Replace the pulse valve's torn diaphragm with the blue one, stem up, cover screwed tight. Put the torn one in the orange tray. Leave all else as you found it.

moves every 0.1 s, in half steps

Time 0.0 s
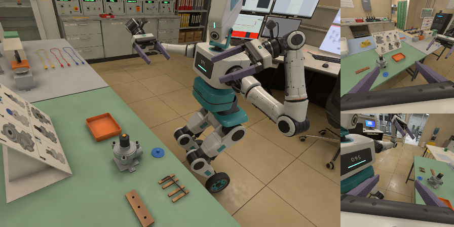C535 R493586496562546437429498430128e481597593 L547564420412547502493482598128e625601393

hold
R500496500 L500496500
R500488500e500488500 L500488500e500488500
R500478500e500476500 L500478500e500478500
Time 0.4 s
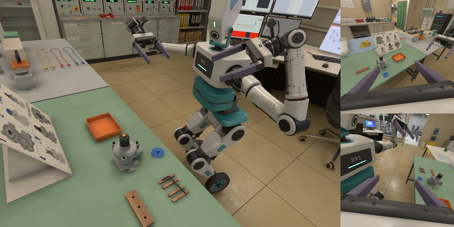C535 R493584496562546437429498430128e481596593 L547562420412547503493482598128e625600393

R500466500e500466500 L500468500e500468500
R500458500e500460498 L500458500e500458500
R500448500e499454496 L500448500e498448498
R500454500e500456498 L500454500e500452500
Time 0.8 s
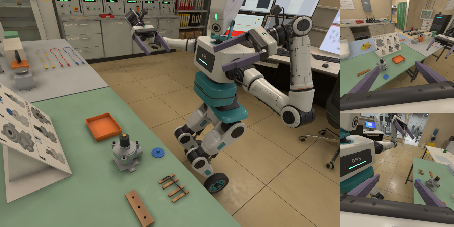C535 R493574496562547437429498430128e481587593 L547552420412547503493482598128e625591393

R500460500e500460500 L500460500e500460500
R500462500e500462502 L500462500e500462500
R500462500e500462500 L500462500e500464500
R500462500e500462500 L500462500e500462500
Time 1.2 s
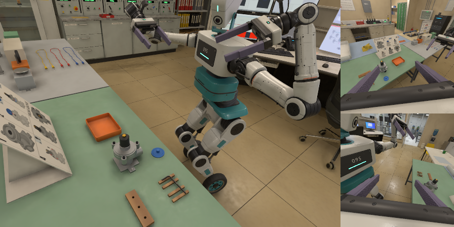C535 R493565496562547437429498430128e481578593 L547543420412547503494482598128e625582393

R500460500e500460500 L500460500e500460500
R500462500e500462500 L500462500e500462500
R500460500e500460500 L500460500e500460500
R500460500e500458500 L500460500e500460500
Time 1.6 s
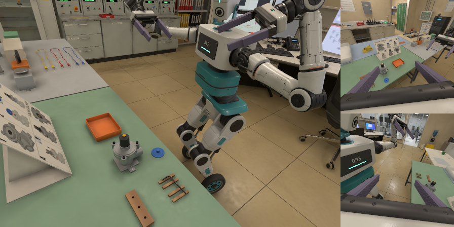C535 R493556496562547437429498430128e481569593 L547534420412547503493482598128e625573393

R500462500e500462500 L500464500e500464500
R500466500e500466500 L500466500e500468500
R500462500e500462500 L500460500e500460500
R500462500e500460500 L500462500e500462500
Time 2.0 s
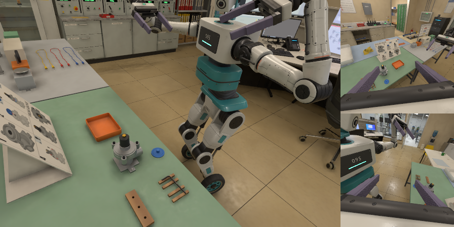C535 R493548496562547437429498430128e481561593 L547526420412547502493482598128e625564393

R500462500e500462500 L500462500e500462500
R500462500e500462500 L500462500e500462500
R500466500e500464500 L500464500e500464500
R500472500e500468502 L500472500e502474502
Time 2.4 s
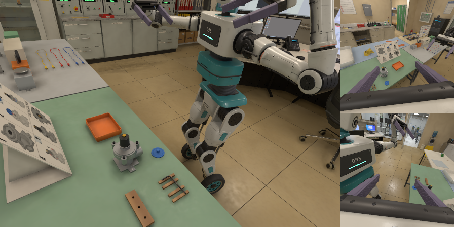C535 R493540496562547437429498430128e481553593 L547518420412547503493482598128e625556393

R500482500e501478504 L500484500e505484503
Le502496502
hold
hold
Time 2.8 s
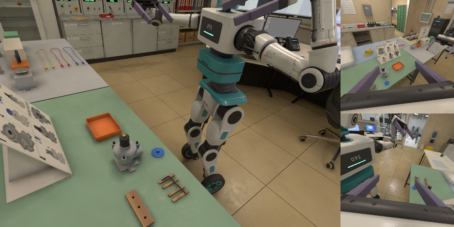C535 R493539496562547437429498430128e481550593 L547517420412547502493482598128e625554393

hold
L500498500
B496500506
B488500520
R504498499 B477499538
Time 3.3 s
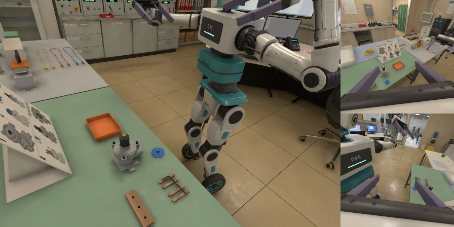C535 R495539494564546438431498428128e481550591 L551517420412547500491482598128e631554395

R508498498 L508498500 B468498552
L508498500 B463498561
B462498563
B463498560
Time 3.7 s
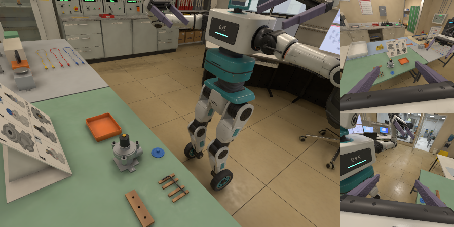C535 R517539484573547450445498417128e486550577 L586517421413546485474482595128e667554411

B468498552
B477499540
B488500523
R493502497 B499500510
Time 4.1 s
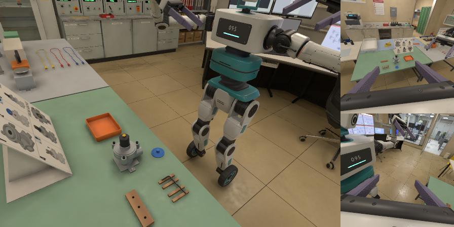C535 R534539480579547460456498410128e490550568 L610517426415546474462482591128e691554426

L491502498 B511500512
B524500526
L499502496 B536501542
B545502554
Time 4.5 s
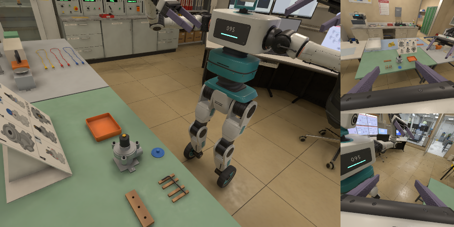C535 R531539468582547466462498407128e481550553 L611517420418546467455483588128e692554426

B552503563
R502500498 B556504568
B557504570
L502500498 B556504569
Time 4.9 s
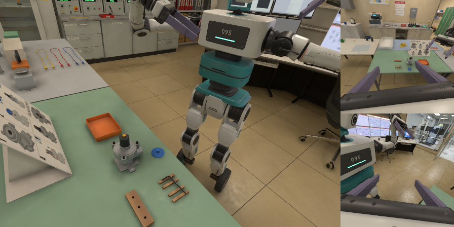C535 R529539435587546483482498402128e464550509 L617517405426547451438482577128e696554427

B552503563
B545503554
B535502543
R501498504 B523501529
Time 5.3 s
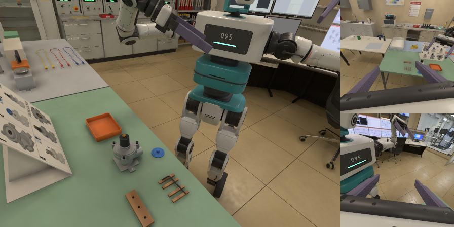C535 R534539408589546499499499400128e457550469 L626517393435547440426482565128e700554429

L501498504 B511500514
R497498507 L497498505 B507500498
B515500481
B529499465
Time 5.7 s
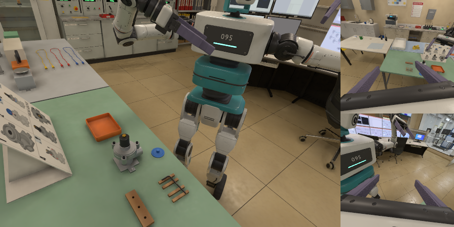C535 R532538405588547498499498400128e454550465 L624517389435546439426482565128e697554424

R494504491 B543498452
B553497442
R496500499 L495500497 B558497436
B559496434
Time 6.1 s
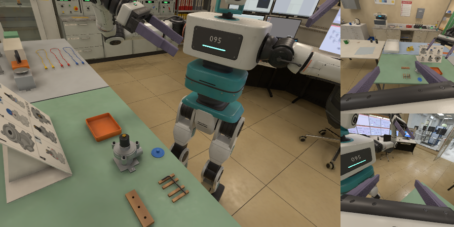C535 R506539394587547483482498402128e440550468 L594517363426547451438482577128e673554386

B556496436
B550497443
B541498454
B528499468
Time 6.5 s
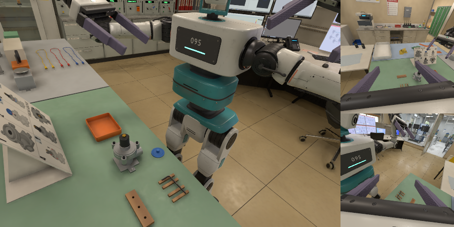C535 R477539389583546468465498406128e426550473 L558517343419547465453482586128e641554352

B514500483
R507498503 L509498504
L509498504
hold
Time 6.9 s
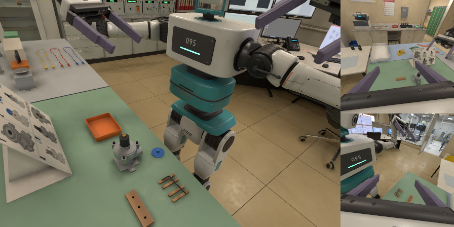C535 R473539389582546466463498407128e424550474 L553517341418547468455482588128e635554347

hold
hold
hold
hold
hold
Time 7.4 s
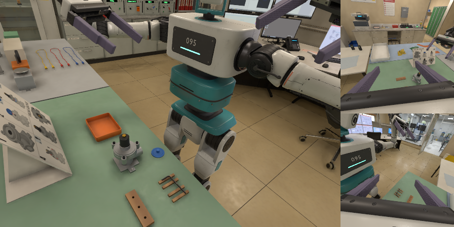C535 R473539389582547466462498407128e424550474 L553517341418547467455482588128e635554347

L500502498
L499504496502502498500
L497506495502504498500
L496508493503506497500
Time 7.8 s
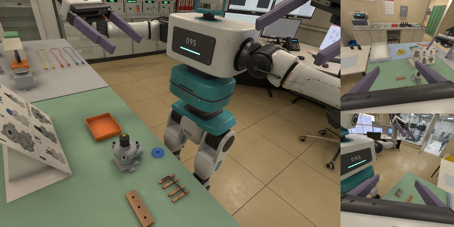C535 R473539389582547466462498407128e424550474 L553518340418548469456482588128e635554347

L496510491503506497500e495504497
L494512489503508495500e495506495
L491514488503510495500e492508493
L491518486505510495500e490510492
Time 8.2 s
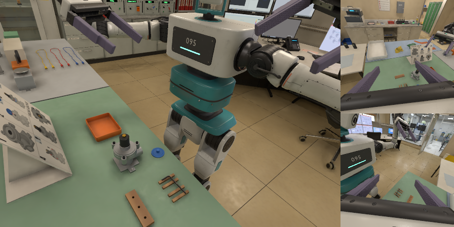C535 R473539389582547466462498407128e424550474 L551520338418551476462481590128e634556346

L490520484507512494500e490510492
L488524482507514494500e490508494
L486528483505514493500e490508494
L484530483505516493500e488506492
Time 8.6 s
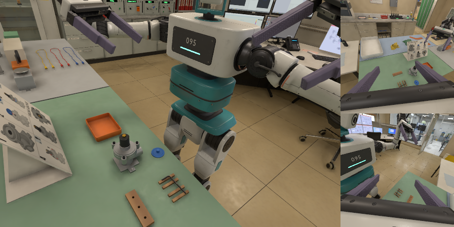C535 R473539389582547466462498407128e424550474 L549526334418556487470478593128e632558344

L482530482507516494500e488512490
L480534482507518494500e485512489
L478536482507520492500e483508487
L476538485507520492500e481508488
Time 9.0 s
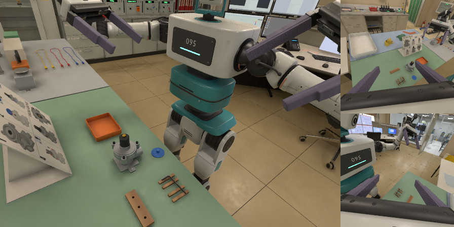C535 R473539389582547466462498407128e424550474 L544533330420561502483474595128e629560342

L475542487507520494500e481510490
L473544488507520494500e481508488
L471544488505522495500e479508486
L471544490505522495500e479506486
